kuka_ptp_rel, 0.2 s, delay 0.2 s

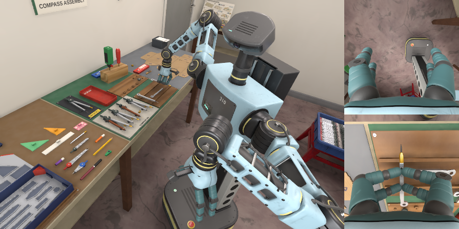R joints 36 147 -90 123 120 -42 -78, 101 -558 31, 0 1 -100, 76 65 1, 0, tips 19 -7 108, 19 7 108, -19 8 108, -19 -8 108. L joints 91 72 -62 121 106 -114 142, 370 290 224, 1 0 -100, 0 -100 0, 112, tips 19 66 131, 19 -66 131, -19 -66 131, -19 66 131. Torso joints 616. Base. Camera 597 520 731, -37 -69 -62, -91 39 11

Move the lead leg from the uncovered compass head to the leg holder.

R: PTP_REL {A1 0.45, A2 -1.39, A3 -1.51, A4 -1.13, A5 -0.51, A6 0.94, A7 -0.44}
R: GRIP(0.3)
L: PTP_REL {A1 -0.07, A2 -0.10, A3 -0.08, A4 -0.20, A5 -0.14, A6 0.03, A7 -0.14}
